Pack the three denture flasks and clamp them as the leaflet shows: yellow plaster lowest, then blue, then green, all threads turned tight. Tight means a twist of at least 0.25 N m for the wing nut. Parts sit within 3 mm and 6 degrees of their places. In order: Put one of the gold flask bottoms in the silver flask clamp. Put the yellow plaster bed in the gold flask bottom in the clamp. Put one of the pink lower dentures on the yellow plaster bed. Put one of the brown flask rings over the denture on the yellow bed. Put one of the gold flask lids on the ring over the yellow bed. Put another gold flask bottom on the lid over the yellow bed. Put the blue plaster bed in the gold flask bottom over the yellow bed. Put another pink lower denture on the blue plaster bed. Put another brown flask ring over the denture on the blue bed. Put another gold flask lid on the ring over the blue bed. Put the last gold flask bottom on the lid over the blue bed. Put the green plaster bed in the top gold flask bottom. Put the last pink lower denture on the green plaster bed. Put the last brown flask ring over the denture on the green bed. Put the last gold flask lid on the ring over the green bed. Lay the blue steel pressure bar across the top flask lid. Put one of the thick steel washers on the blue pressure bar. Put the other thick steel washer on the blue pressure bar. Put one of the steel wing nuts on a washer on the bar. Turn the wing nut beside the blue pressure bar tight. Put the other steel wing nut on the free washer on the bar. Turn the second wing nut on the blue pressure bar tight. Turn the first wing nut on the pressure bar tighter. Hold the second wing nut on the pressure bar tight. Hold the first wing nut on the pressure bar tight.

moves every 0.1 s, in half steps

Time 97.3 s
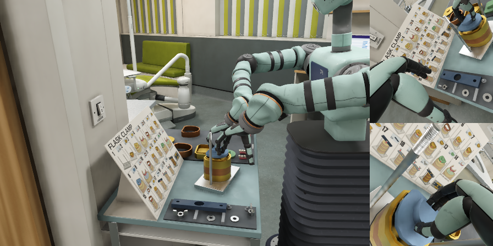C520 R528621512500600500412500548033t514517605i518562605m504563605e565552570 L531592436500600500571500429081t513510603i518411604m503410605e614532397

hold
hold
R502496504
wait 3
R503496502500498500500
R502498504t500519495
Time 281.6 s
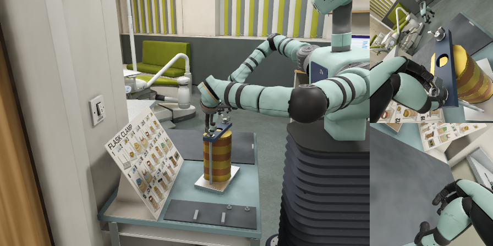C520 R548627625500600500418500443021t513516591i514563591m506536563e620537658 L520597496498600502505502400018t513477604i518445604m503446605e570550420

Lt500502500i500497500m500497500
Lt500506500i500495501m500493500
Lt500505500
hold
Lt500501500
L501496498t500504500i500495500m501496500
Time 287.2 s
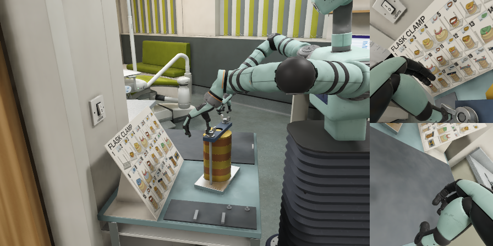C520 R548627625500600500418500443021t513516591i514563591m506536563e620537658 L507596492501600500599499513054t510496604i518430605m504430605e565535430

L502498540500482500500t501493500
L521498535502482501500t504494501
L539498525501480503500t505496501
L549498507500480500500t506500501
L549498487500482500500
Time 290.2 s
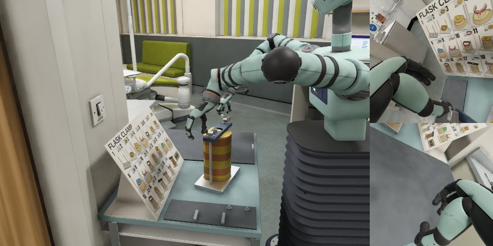C520 R548627625500600500418500443021t513516591i514563591m506536563e620537658 L507596489500600500579500562047t518490605i518430605m504430605e561530440

L504460500t500502500i500501500m500502500
L513460505t495496500i500505500m500505500
L525472512t494494500
L538482517t495495500i500505500m500505500
L549490523t498495500i500505500m500505500
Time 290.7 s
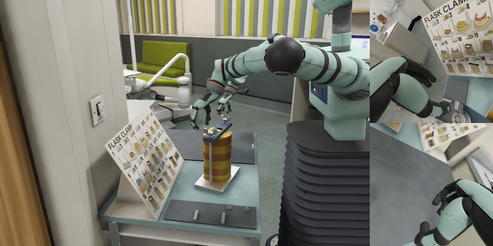C520 R548627625500600500418500443021t513516591i514563591m506536563e620537658 L512588492500600500579500562040t514487604i518435605m504435605e562525441

L544498523t499496500
L534504517t500496500i500503500
L521502507i500502500
Lt499500500i500501500
L502498497t500499500
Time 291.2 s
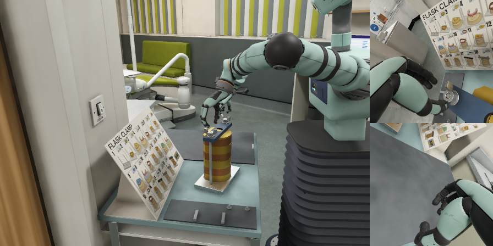C520 R548627625500600500418500443021t513516591i514563591m506536563e620537658 L519589496500600500579500562031t513483605i518440605m504439605e562522443

hold
L501498498500502500500
L501498498502520501500t500499500
L503498499502540501500
L503508495500534500500
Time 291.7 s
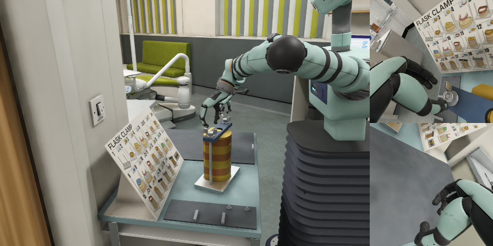C520 R548627625500600500418500443021t513516591i514563591m506536563e620537658 L519589496500600500587500549031t513482605i518440605m504439605e563525438

L501520494
L502524497
L503522499
L503518499
L501512498502504501500t500498500i500502500m500502500
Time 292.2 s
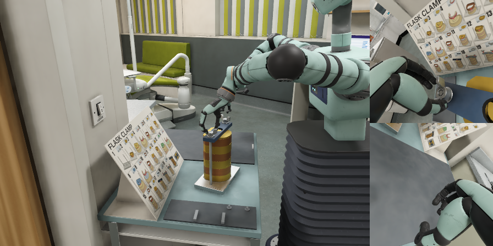C520 R548627625500600500418500443021t513516591i514563591m506536563e620537658 L519595495500600500590500544030t513482605i518440605m504439605e562529437

L502506497502528501500t500496500i500503500
L502500497500558500500t500499500i500501500
L500498496500572500500t500499500
L500498496502576501500i501501500e534522441
L499498497502578501500t497499500
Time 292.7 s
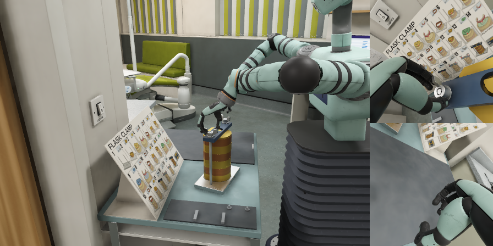C520 R548627625500600500418500443021t513516591i514563591m506536563e621537658 L519596495500600500600500494028t516481605i517440606m504441605e568535425

L500498500500578500500
L500498500501578498500t494499500i501502500
L500498500503578499500t493499499i501503499
L500498500502580501500t493498499
L498498499502578501500t492498499i502503499
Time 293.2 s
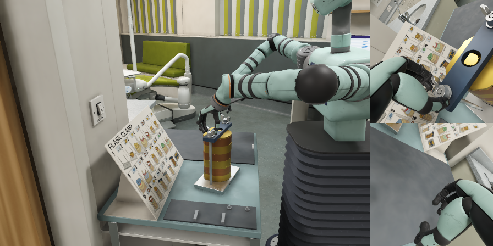C520 R548627625500600500418500443021t513516591i514563591m506536563e621538658 L518596495501600500570500428028t517481605i517440605m504441605e574539417

L500496500502552501500t491498499
L500496500502520501500t489498499i502504500
L501498498500506500500t493497499i501502500m500501500
Lt495492498i500504499m500502499
Lt496488498i500507499m500504499
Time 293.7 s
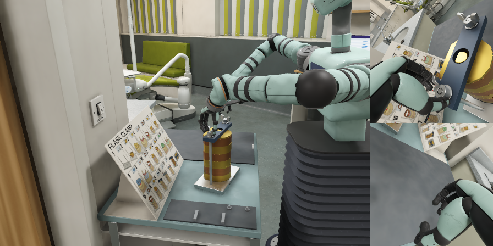C520 R548627625500600500418500443021t513516591i514563591m506536563e621538658 L518596495500600501552501415027t518481604i517441605m504442605e573541417

L500496500500514500500t496489498
L500496500500528500500i500506499
L498498499500534500500t494492499
L497498501500536500500t493494499i501505499
L497498501500536500500t491495499i501504499m500499500
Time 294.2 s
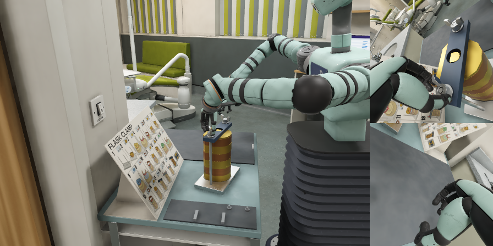C520 R548627625500600500418500443021t513516591i514563591m506536563e621538658 L517596495500600501529501404025t523480605i516441605m504445604e572544419

L497498501500534500500t491496499i501503499
L497498501500524500500t490497500e489502515
Lm500499501
Lt489496500
hold
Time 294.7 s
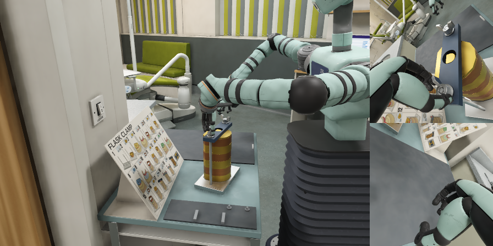C520 R548627625500600500418500443021t513516591i514563591m506536563e620537658 L517596496500600501517501401026t524481605i516441605m504443605e570545421

Lt489497499i501502500
L498498499500514500500
L498498499500528500500
L497498501498536499500t489497500
L499498502498538499500t489496500i502503500
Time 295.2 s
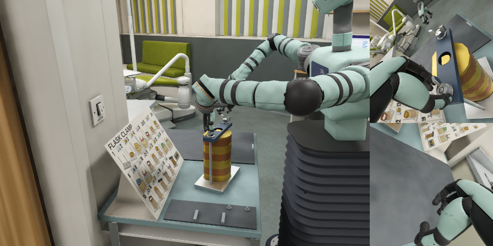C520 R548627625500600500418500443021t513516591i514563591m506536563e620537658 L517596496500600500498500400026t525481604i516440605m504443605e568547423

L499498502500536500500t489495500i501504500m500501500
L499498502500536500500
L499498502498526499500t488496500i501503500
Lt487497500
L497498501500506500500t487498500m500499500
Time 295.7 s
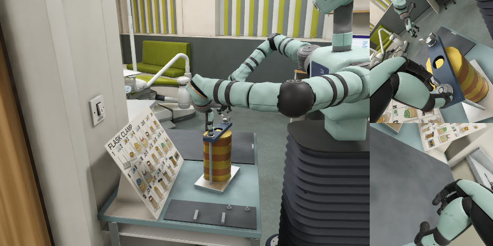C520 R548626625500600500418500443021t513516591i514563591m506536563e620537658 L517596496500600500479500402026t526480604i516440606m504444605e565549427

Li501503499
hold
L497498501498518499500t486498500
L497498501498534499500
L498498503498542499500
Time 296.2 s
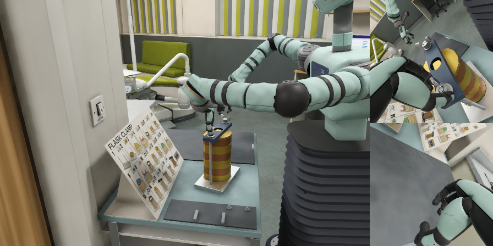C520 R548627625500600500418500443021t513516591i514563591m506536563e620537658 L517596496500600501465500406027t530481604i515439605m504443605e563550430

L500498504500544500500t484496500i502504500m500499500
L500498504500534500500t482494500i503506499m500500499
Lt481489499i503508499m500502499
Lt480484498i503510498m500504499
Lt484478496i503512498m500505499
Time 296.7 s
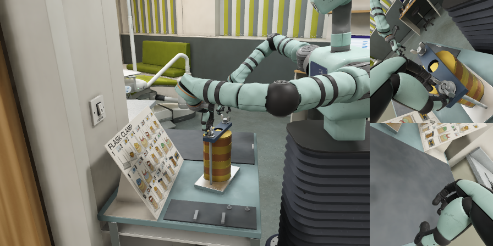C520 R548627625500600500418500443021t513516591i514563591m506536563e620537658 L516596498500600501450501414018t517474603i516442605m504445604e560551435

L508496498498506499500t494501500i502501500m500497501
L508496493498514499500i502498501
L508498493500520500500t497513503
L508498493500516500500t498506501i502498500
Lt499502500
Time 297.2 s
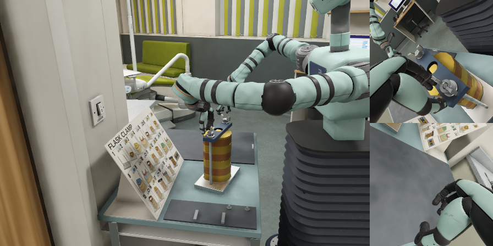C520 R548627626500600500418500443021t513516591i514563591m506536563e621537658 L516596498500600501442501419027t513481604i516441605m504442605e559551438

Li503499500
L506496497500500500500
hold
Li503500501
Li504500500
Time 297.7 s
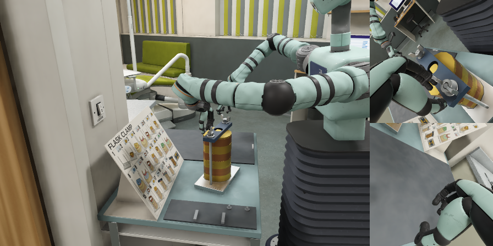C520 R548627625500600500418500443021t513516591i514563591m506536563e621537658 L515596498500600501442501418027t513480604i517441606m504442605e559551438

Li504500500
L508496493500500500500t500502501i504498500m500497500
L509496492497488501500t500508500i504490500m500492500
L509496492497476501500t500513501i504483500m500486500e507514483
L510496494498470499500t500511500i504481499e512518479
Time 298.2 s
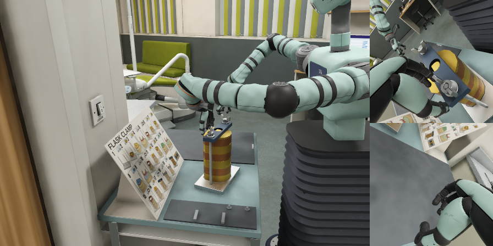C520 R548627625500600500418500443021t513516591i514563591m506536563e621537658 L516596498500600500454500411045t512489605i521430606m504432606e560552435

L509498496498466499500i503484499e513508477
L503498499500466500500i498498500e512500479
L500498500500466500500i496504501
L500498500500466500500t500501500
L501498498502466501500i498504500
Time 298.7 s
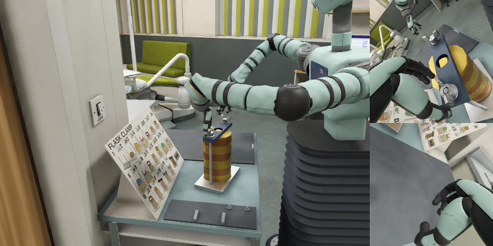C520 R548627625500600500418500443021t513516591i514563591m506536563e620537658 L516596498500600499485499401055t512494605i518426606m504427605e564552428

L504498498502466501500
L504494498500468500500
L504476498500480500500
L503458499500490500500t502500500
L502466501500464500500t502499500
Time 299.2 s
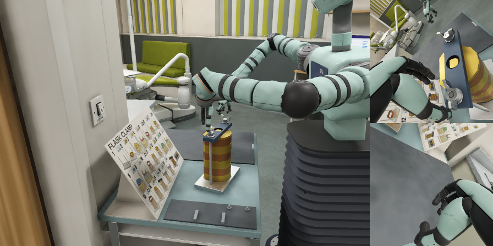C520 R548627625500600500418500443021t513516591i514563591m506536563e620537658 L516591498500600499509499400055t512495605i518428605m504427605e567548424

L502484501500428500500
L504494498502412501500
L504496498502410501500
L503498499502408501500
L502498501500408500500
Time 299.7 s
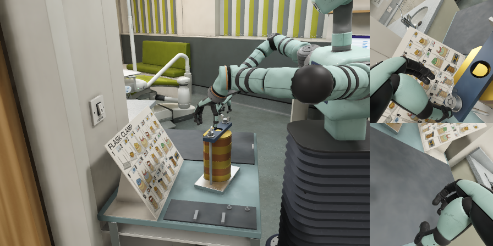C520 R548627625500600500418500443021t513516591i514563591m506536563e620537658 L516590498501600500580499441054t513494605i518428605m504427605e572538420

L502496501500408500500
L502496501499408502500
Re500502500 L501496498499408502500e467468557
L501496498499408502500
L503496499497406501500
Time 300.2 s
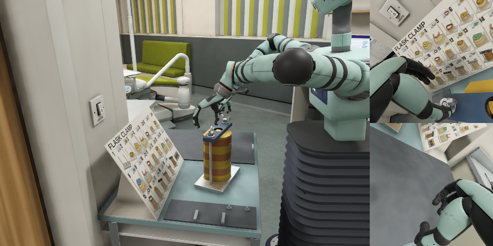C520 R548627625500600500418500443021t513516591i514563591m506536563e620537658 L516590498500600501597500524054t513494605i518428605m504427605e565530432

L503496499498406499500e471452591
L503498499498408499500
L502496497496408500500
L504498498497410498500e497440614
L505498499498414496500t500499500i500502500m500502500e520414643
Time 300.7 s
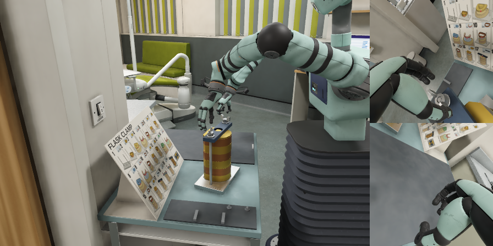C520 R548627625500600500418500443021t513516591i514563591m506536563e620537658 L516591498501600500544499590054t513494605i518428605m504427605e560517457

L504490498498436499500t500493500i500507500m500507500e526432619
L504486498499466502500t500488500i500511500m500512500e519466567
L510492494499478502500t500497500i500502500m500501500e513482542
L514496487500476500500i500501500m500501500e513484542
L516496488500474500500t499498500i500504500m500503500e516484544
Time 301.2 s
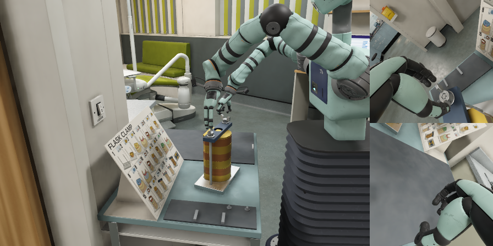C520 R548627625500600500418500443021t513516591i514563591m506536563e620537658 L518590496500600500512500599042t513488605i518434605m504434606e566504477

L517498491500474500500i500505500e513490542
L513498494498478499500t500495500m500505500e510496535
L508498493500484500500i500502500m500501500e506500526
L506500494500492500500t501492499i500506499m500503499
Lt500498500i500501500m500501500
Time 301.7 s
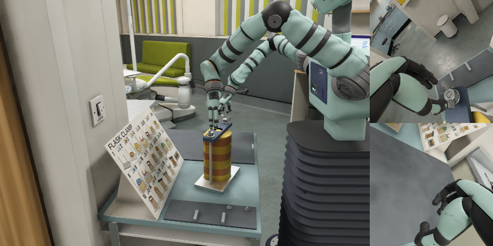C520 R548627625500600500418500443021t513516591i514563591m506536563e620537658 L520590495500600500496500600028t513481604i518442605m504440605e569502484

Li500499500
Lm500499500
hold
L503492499
L501488498501502498500
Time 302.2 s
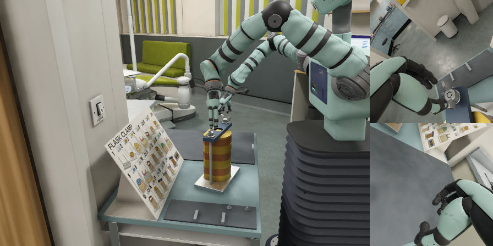C520 R548627625500600500418500443021t513516591i514563591m506536563e620537658 L520589496500600500497500600030t513482605i518440605m504439605e569502484

L502490497501530498500e497494468
L502494497500568500500e501486443
L502496497502586501500
L504498498502590501500
L504498498502590501500
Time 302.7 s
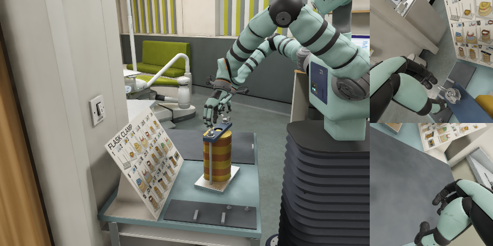C520 R548627625500600500418500443021t513516591i514563591m506536563e620537658 L520589495500600500561500579030t513482605i518440605m504439605e571498470

L503498499500588500500e501508406
L505494503500564500500e497518420
L508488507502534501500
L512486519502524501500e500508479
L518486533500528500500
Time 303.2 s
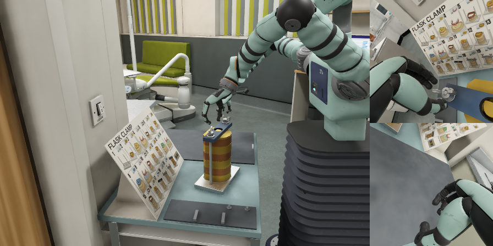C520 R548627625500600500418500443021t513516591i514563591m506536563e620537658 L522587499500600500591500542030t513482605i518440605m504439605e571500454

L524488546501530498500
L529490554501532498500
L533494558502534501500
L533498563502534501500
L533500563501534498500
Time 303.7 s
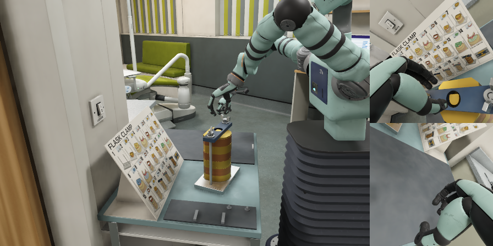C520 R548627625500600500418500443021t513516591i514563591m506536563e620537658 L530585516500600500599500512030t513482605i518440605m504439605e571500457

L532502560501534498500
L527504550502532501500
L523506541502530501500
L517508526503526499500
L512510516501520498500
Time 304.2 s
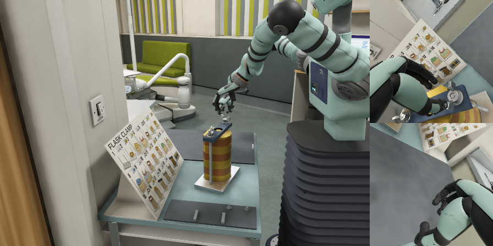C520 R548627625500600500418500443021t513516591i514563591m506536563e620537658 L536588528500600500599500484030t513482605i518440605m504439605e568503461

L506506506
hold
L503498499502500501500
hold
hold
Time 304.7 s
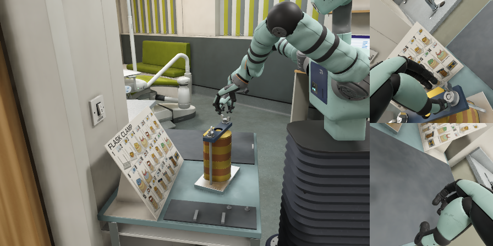C520 R548627625500600500418500443021t513516591i514563591m506536563e620537658 L536588529500600500598500481030t513482605i518440605m504439605e567504461

L501512494500502500500
L501524494500504500500
L502524497
L502522497500502500500
L504516498
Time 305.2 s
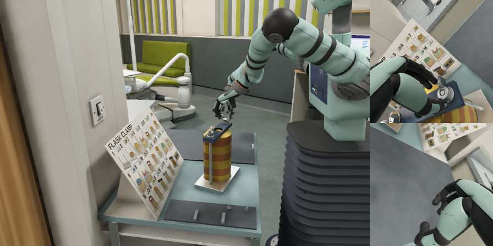C520 R548627625500600500418500443021t513516591i514563591m506536563e620537658 L536595528500600500598500479030t513482605i518440605m504439605e565507461

L503510499500506500500t500498500i500502500m500502500
L501504498500536500500t500494499i500503500m500501500
L499500497502568501500t500499500i500502500m500502500e497524436
L499498495503582499500
L500498496501584498500t498500500
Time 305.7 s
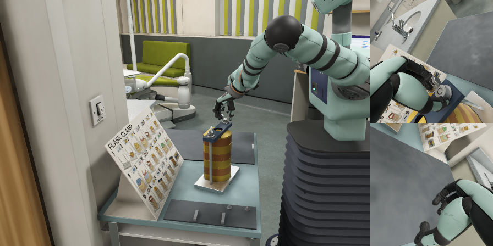C520 R548627625500600500418500443021t513516591i514563591m506536563e620537658 L536596528501600500575499434027t519480605i517439606m504441605e564512451

L501500498500578500500t494500500
L500498500502570501500e501506487
L499498502502568501500i501504499e486554464
L499500502502576501500t491500499
L501498498503572499500t490499499
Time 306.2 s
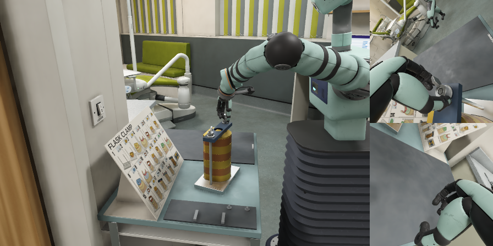C520 R548627625500600500418500443021t513516591i514563591m506536563e620537658 L535596529500600499517499401028t521481604i516440605m504441605e562522443

L502498497503542499500t486498499i502503500
Lt489499500i503501500
L501496498500506500500t492493499i502505500m500502500
Lt493487497i502508498m500504499
L502498497t493486497i501509498m500504499
